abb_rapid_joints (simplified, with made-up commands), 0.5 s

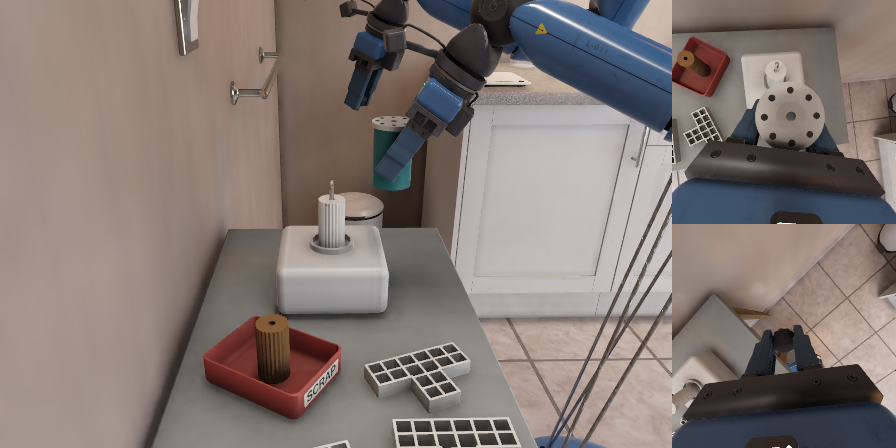R joints -5 13 100 -7 -94 -160, 581 -198 215, 34 -10 -93, -28 -96 0, 28. L joints -23 -10 120 -12 -81 -158, 463 105 199, 53 0 -85, 1 -100 1, 55. Torso joints 831. Base. Camera 353 809 428, 23 -88 -41, -97 -26 1
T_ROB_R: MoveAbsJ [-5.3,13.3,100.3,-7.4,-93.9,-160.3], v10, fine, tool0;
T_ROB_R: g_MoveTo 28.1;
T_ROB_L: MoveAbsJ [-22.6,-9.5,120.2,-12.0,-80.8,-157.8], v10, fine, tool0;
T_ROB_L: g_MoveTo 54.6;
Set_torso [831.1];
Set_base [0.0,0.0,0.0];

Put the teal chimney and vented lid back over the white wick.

T_ROB_R: MoveAbsJ [-5.3,13.2,100.6,-7.4,-94.0,-160.3], v10, fine, tool0;
T_ROB_R: g_MoveTo 0.0;
T_ROB_L: MoveAbsJ [-17.0,1.0,112.6,-11.9,-83.5,-159.2], v200, fine, tool0;
T_ROB_L: g_MoveTo 52.9;
Set_base [0.1,0.0,0.0];
